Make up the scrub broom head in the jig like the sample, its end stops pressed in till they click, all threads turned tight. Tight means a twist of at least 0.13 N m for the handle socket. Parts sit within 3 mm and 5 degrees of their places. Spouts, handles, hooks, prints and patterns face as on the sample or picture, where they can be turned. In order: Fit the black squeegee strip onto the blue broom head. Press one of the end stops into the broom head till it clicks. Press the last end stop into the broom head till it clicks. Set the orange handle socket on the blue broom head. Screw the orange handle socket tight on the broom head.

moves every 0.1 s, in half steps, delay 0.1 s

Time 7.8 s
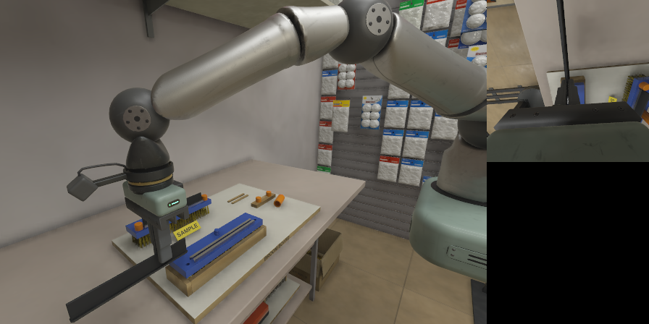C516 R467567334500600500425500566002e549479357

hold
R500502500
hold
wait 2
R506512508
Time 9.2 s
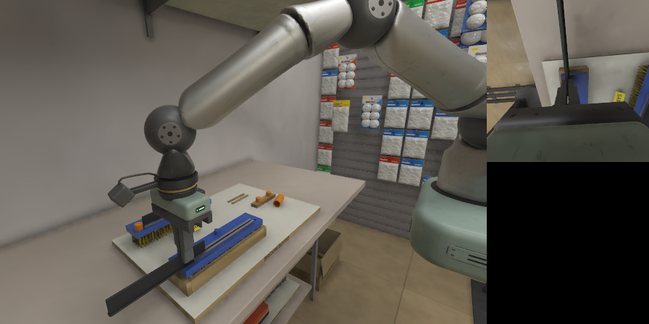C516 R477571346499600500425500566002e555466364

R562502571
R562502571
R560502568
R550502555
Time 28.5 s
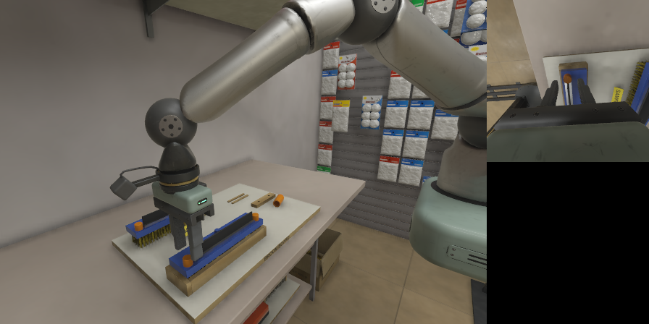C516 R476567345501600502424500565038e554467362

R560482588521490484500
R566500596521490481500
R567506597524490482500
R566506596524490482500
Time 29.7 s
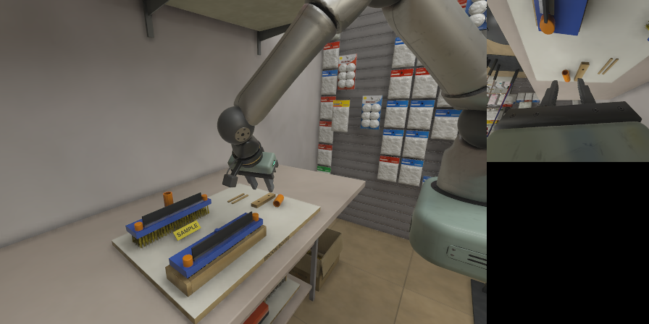C516 R517563405528580553411500546038e565453367

R552538581521490489500
R534550554517494492500
R518550527509498496500
R506536508
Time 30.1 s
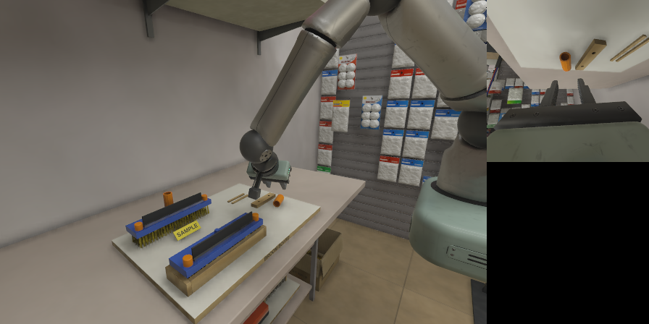C516 R528572422530567567409500540038e559460366

R501520502
R499508498
hold
R500500500
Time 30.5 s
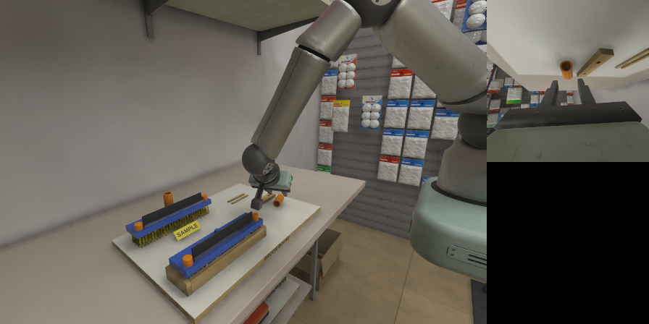C516 R528576423530567568409500540038e558462366

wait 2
R500522500
R500542500
R499538498
R502524499
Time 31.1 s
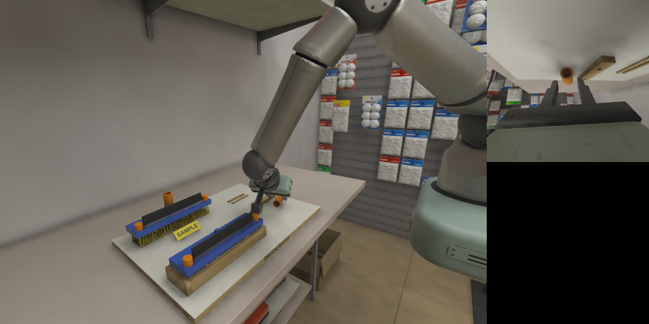C516 R528582423530567568409501540038e555466365

hold
hold
hold
R499500498500500500462
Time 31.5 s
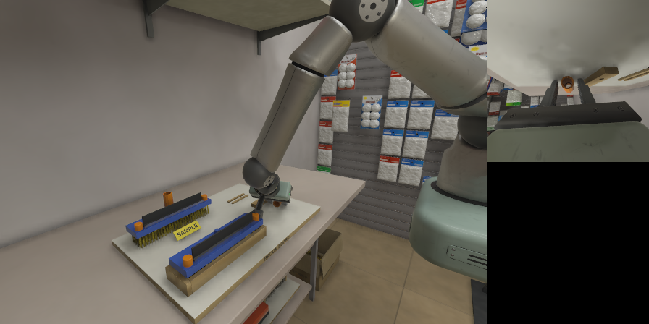C516 R528584423530567568409500540038e554467365

hold
hold
hold
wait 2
R500486500
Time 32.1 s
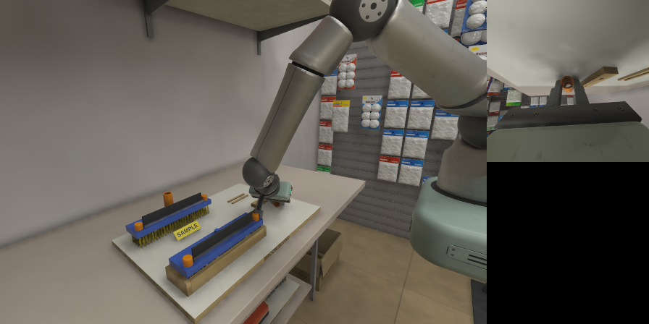C516 R528584423530567568409500540023e554467365

R498472497498498501500
R485468484488496507500
R472470466473494511500
R466474458467492513500
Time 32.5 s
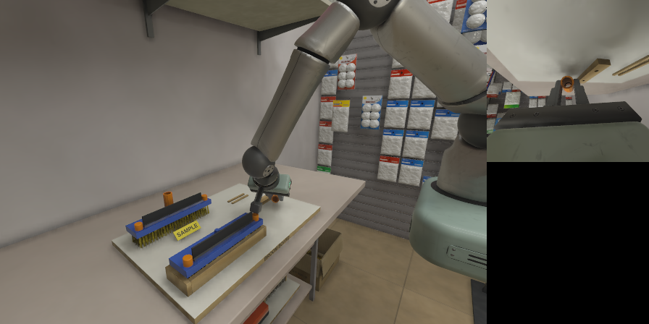C516 R526578420527572564408500538023e557462366

R463478455465490514500
R462480454464490512500
R463480455464492512500
R463480455464492512500
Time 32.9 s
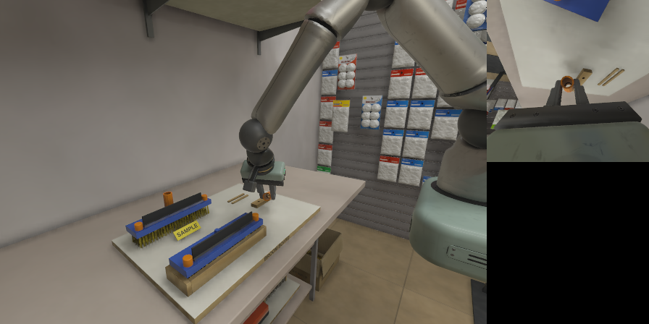C516 R517573409514590541405500531023e567451377

R465478454464492512500
R465478454464492510500
R465478454464490510500
R465478454464490510500
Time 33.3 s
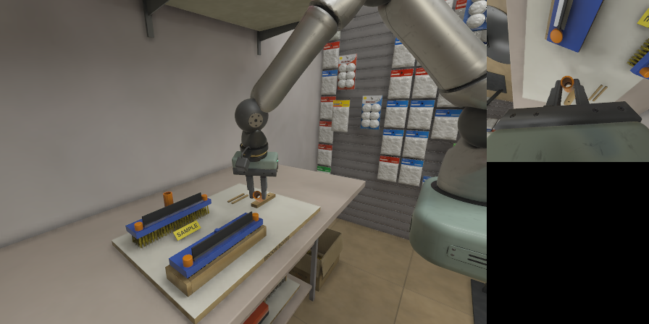C516 R510569400505598519403500525023e571448384

R466476453463492508500
R466476453463492508500
R466476453463490508500
R466474453462490506500e500516543
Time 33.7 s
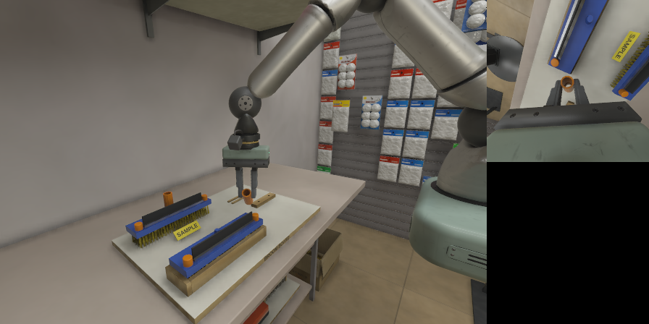C516 R502562388498599489402500517023e574448397

R466474453462492504500e494520542
R466474453464492505500
R468474454464492505500
R469472453462490504500
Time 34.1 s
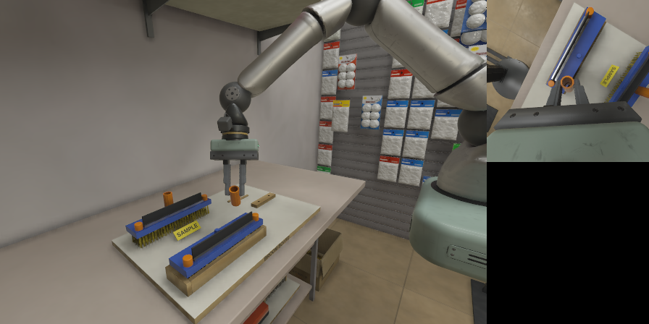C516 R494556378496592462401500511023e572453407

R468474452462490504500
R468486454462492504500
R470504458464492502500
R478528469476494501500
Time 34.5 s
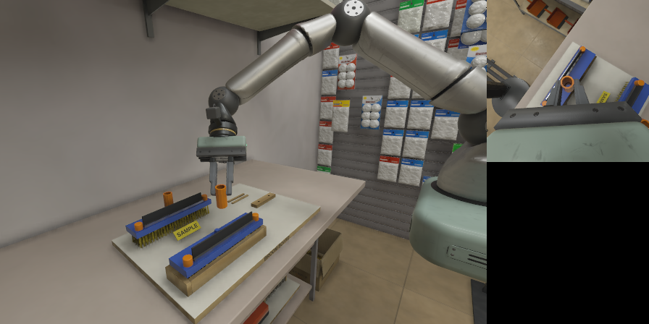C516 R487553368498579438400500504023e567464416

R488544481486498501500
R497536492
R500522500
R500508500
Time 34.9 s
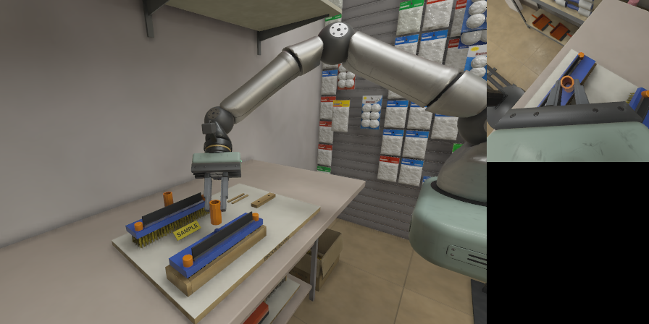C516 R486560366498574433400500503023e564471418

hold
hold
R500500500
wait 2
R500512500
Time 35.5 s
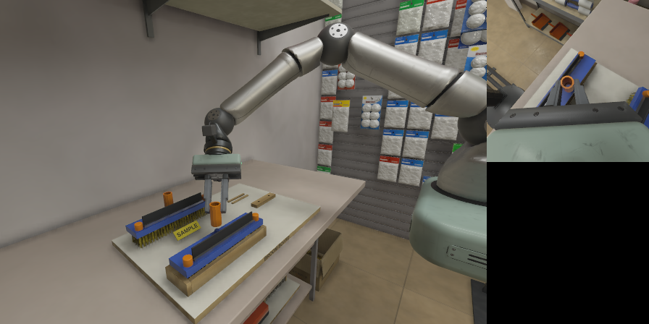C516 R486561366498574433400500503023e564471418

R500522500
R500522500
R501516502
R501510502
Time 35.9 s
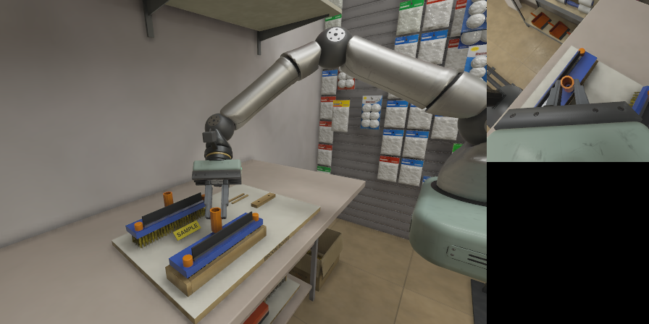C516 R486565366498574433400500503023e563474419

R500506500
hold
R500504500
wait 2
R500504500500498500511
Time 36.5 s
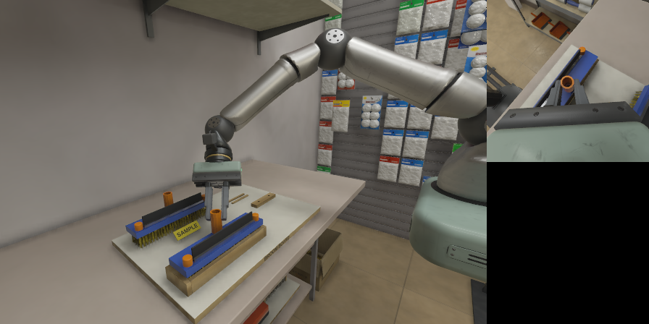C516 R486566366498574433400500503023e562474419

hold
hold
hold
R500500500508496501500
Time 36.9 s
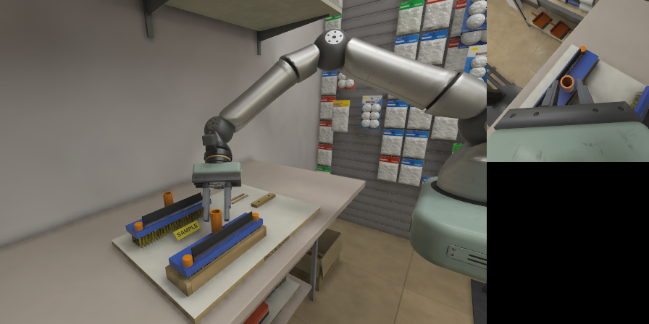C516 R486566366499574433400500502034e562475419

R500500500521488501500
R502498499528480501500
R500498500531478501500
R498498501532478503500
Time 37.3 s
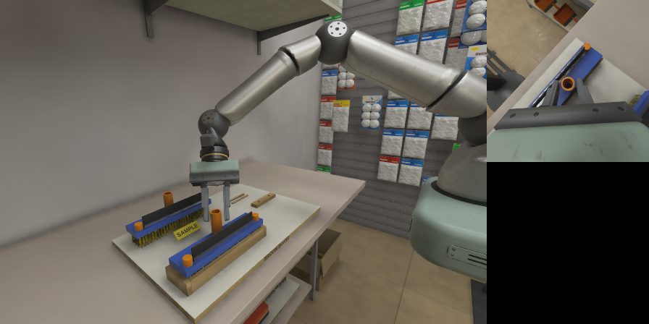C516 R486566366506586448401500490034e560470410

R500498500532478506500
R501498502533480507500
R501498502532480508500
R500498500532478508500
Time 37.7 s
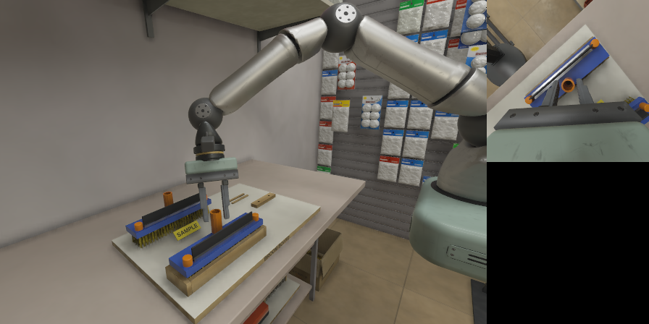C516 R486565366507596472403499474034e559465398

R498500501530478510500
R499498498529480511500
R501498502530480512500
R500498500523464510500
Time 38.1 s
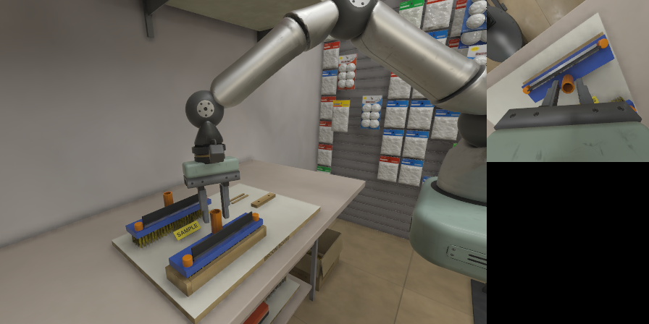C516 R486565366502600495409499458034e560460388

R500500500512438506500
R498502501504420502500
R500500500500414500500
R500500500499414498500
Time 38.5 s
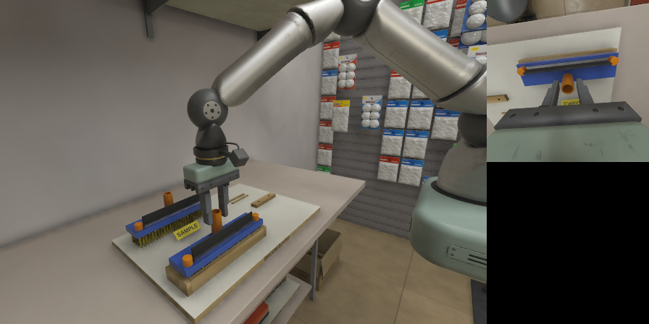C516 R486565366500600500445500417034e560460390

R501500502499414498500e500510523
R500500500500414500500
R500500500500414500500
R500500500500428500500
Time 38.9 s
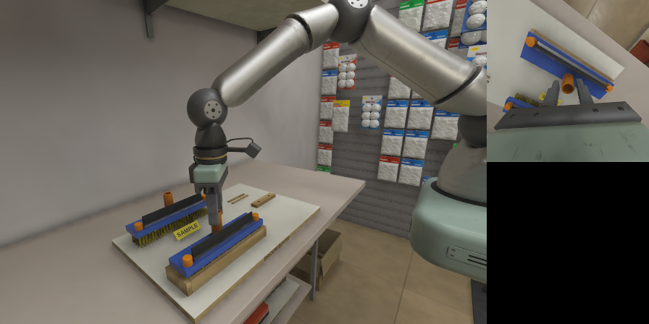C516 R486565366500600500507500400034e559463395

R500502500498452501500
R500500500498474501500e499510521
R500500500500490500500
R500500500e497508512
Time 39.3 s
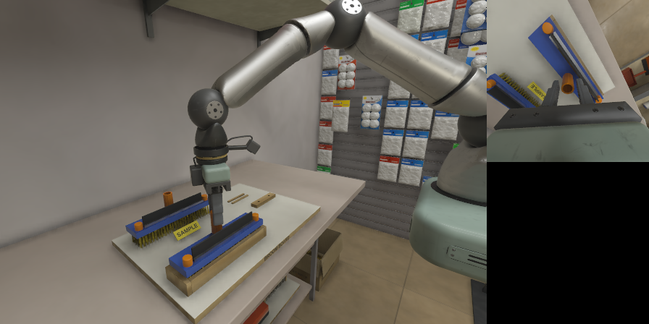C516 R486565366500600500531500405034e559464399

R499500498500500500500e499506508
R498500501
hold
hold
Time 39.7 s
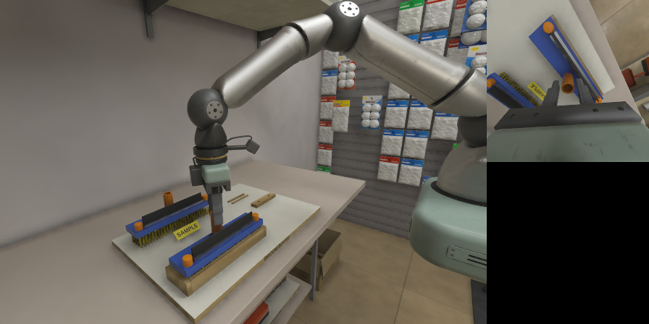C516 R486565366500600500531500405034e559465400

R500500500500500500487
hold
hold
R500500500500500500495
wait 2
R500500500500524500500
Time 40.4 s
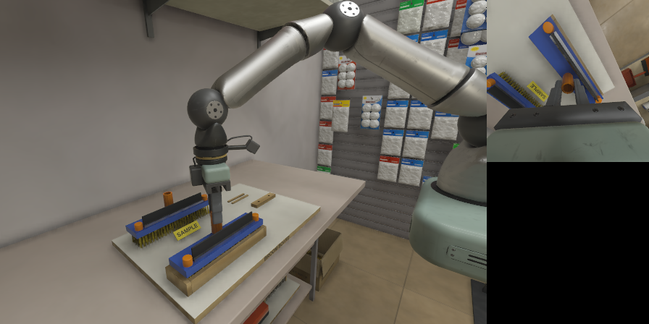C516 R486565366500600500531500405023e559465400

R500500500500568500500
R500500500500600500500
R500500500500610500500
R500500500500610500500
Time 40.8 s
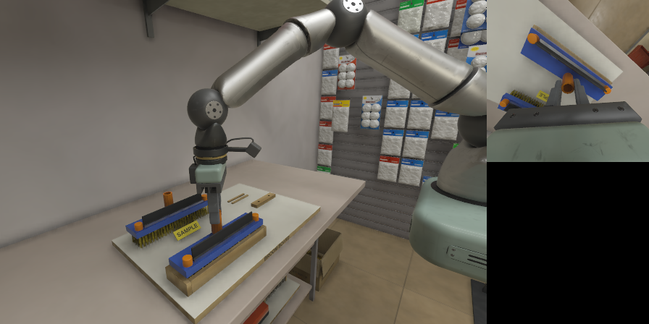C516 R486565366500600500477500403023e560462395

R500500500500610500500
R500500500500610500500
R500500500500608500500
R500500500500608500500
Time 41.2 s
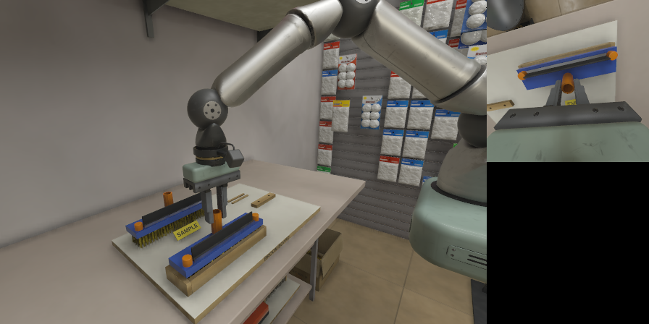C516 R486565366500600500418500443023e560460389

R500500500500610500500
R500500500500610500500
R500500500500610500500
R500500500500610500500
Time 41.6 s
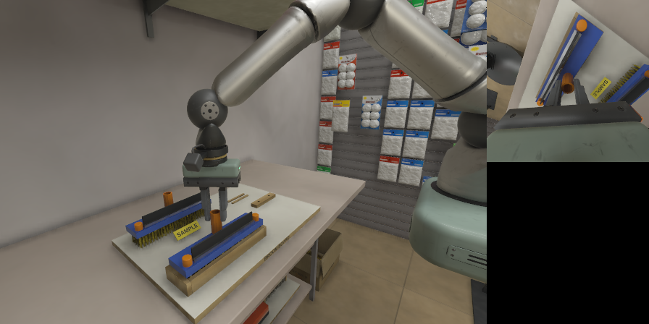C516 R486565366500600500405500533023e561458380

R500500500500610500500
R500500500500610500500
R500500500500610500500
R500500500500610500500
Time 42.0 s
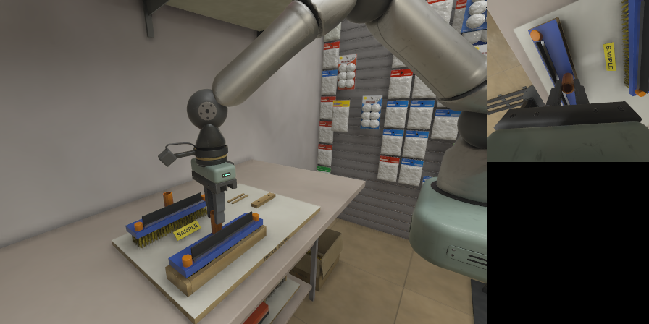C516 R486565366500600500451500587023e561457374

R500500500500610500500e501500459
R500500500500610500500
R500500500500608500500
R501500502500608500500
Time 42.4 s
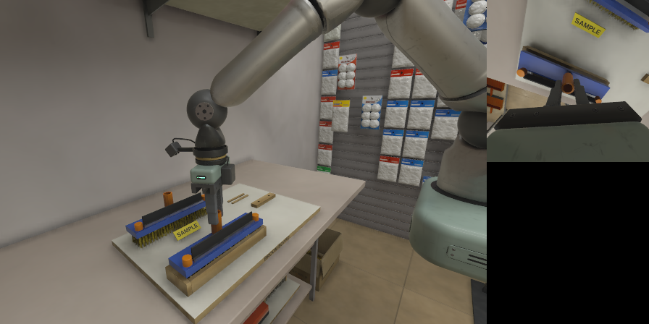C516 R486565366500600500533500595023e561457366

R500500500500610500500
R500500500500610500500
R500500500500610500500
R500500500500610500500
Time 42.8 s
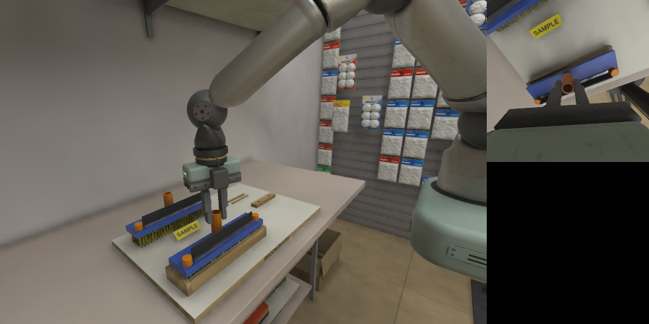C516 R486566366500600500595500530023e562459357

R500500500500608500500
R500500500500610500500
R500500500500610500500
R500500500500610500500e501518459
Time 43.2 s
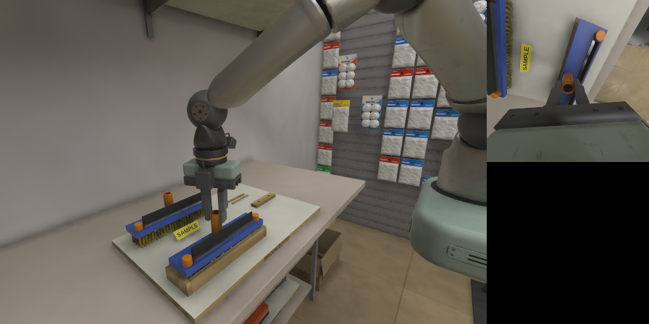C516 R486566366500600500586500449023e562461350

R500500500500610500500
R500500500500608500500
R501500502500610500500
R500500500500584500510
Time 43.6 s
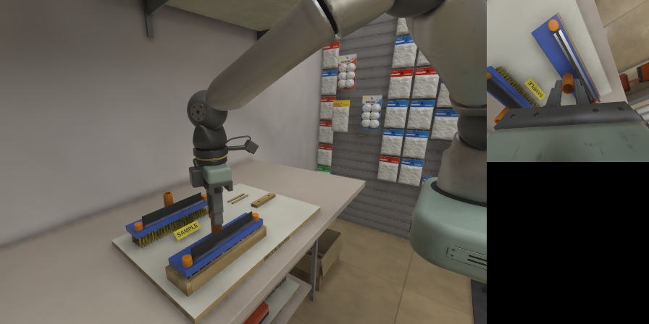C516 R486566366500600500520500402023e562465342

R500500500500540500500
R500500500
hold
hold
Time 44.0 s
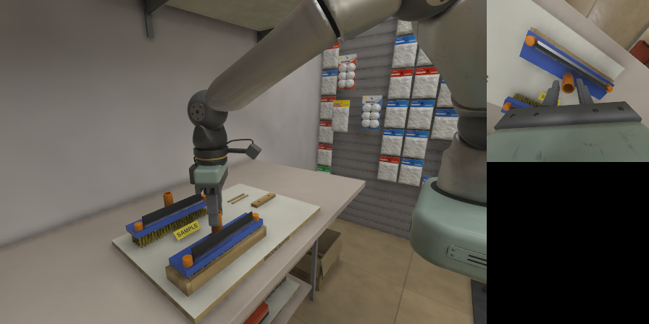C516 R486566366500600500492500400033e562466340

hold
R500500500500454500500
R500500500500408500500
R501500502500392500500
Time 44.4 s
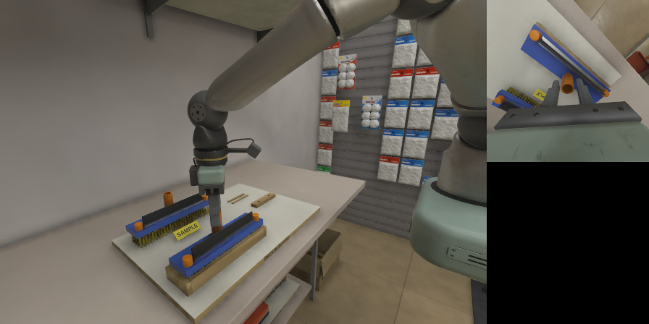C516 R486566366500600500526500403033e562464343

R500500500500390500500
R500500500500390500500
R500500500500390500500
R500500500500390500500
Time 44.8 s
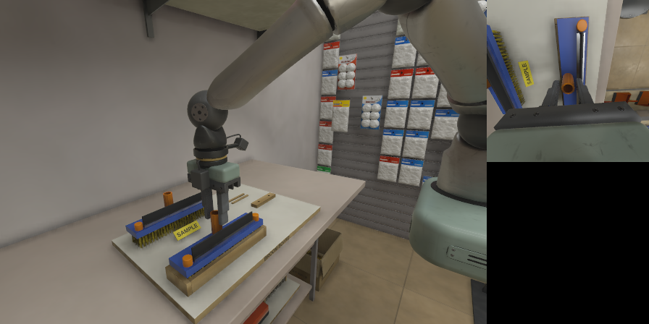C516 R486566366500600500589500454033e562460351

R500500500500390500500
R500500500500390500500e499492528
R500500500500390500500
R500500500500392500500
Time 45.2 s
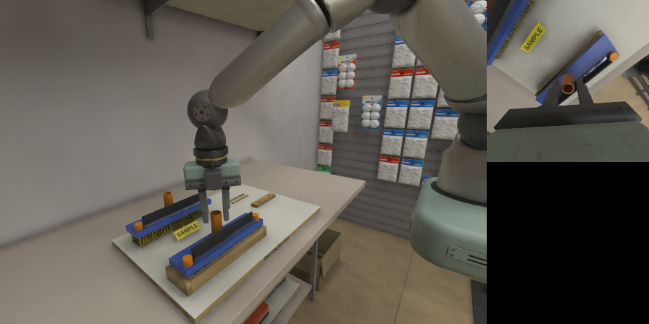C516 R486566366500600500593500536033e562458358

R500500500500390500500
R500500500500390500500
R500500500500390500500
R500500500500392500500
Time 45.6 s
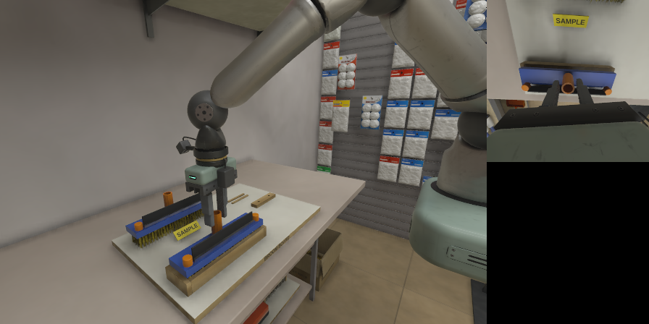C516 R486566366500600500546500589033e561457364

R500500500500392500500
R500500500500390500500
R501500502500390500500
R500500500500390500500
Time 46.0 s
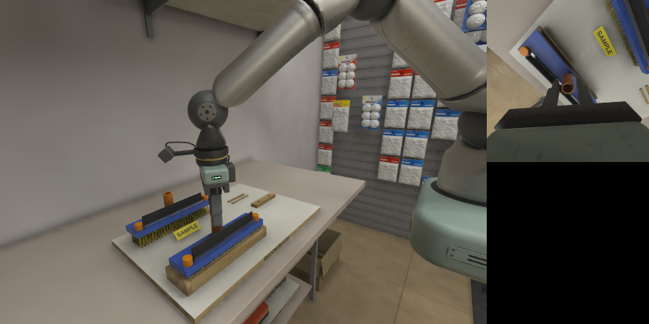C516 R486566366500600500455500590033e561457374

R500500500500390500500
R500500500500392500500e496504528
R500500500500390500500
R500500500500390500500
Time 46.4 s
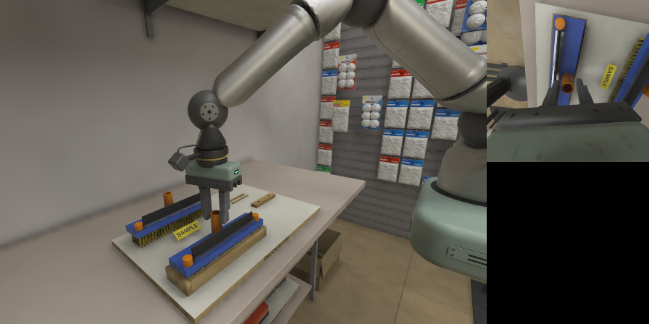C516 R486566366500600500404500527033e560458381

R501500502500390500500
R500500500500390500500
R500502500500392500500
R500500500500392500500
